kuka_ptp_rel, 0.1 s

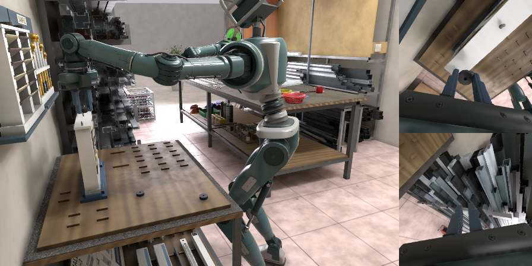R joints 100 36 -95 115 -136 69 -11, 557 -71 354, 80 17 -57, 56 11 82, 13. L joints 91 63 -67 50 -105 109 147, 477 591 333, 0 -1 -100, -29 -96 1, 29. Torso joints 366. Base. Camera -245 1321 532, 37 -88 -30, -92 -38 -3

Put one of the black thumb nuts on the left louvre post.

L: PTP_REL {A1 0.55, A2 -1.70, A3 -0.32, A4 -3.81, A5 -0.81, A6 -0.71, A7 -1.08}
L: GRIP(23.6)
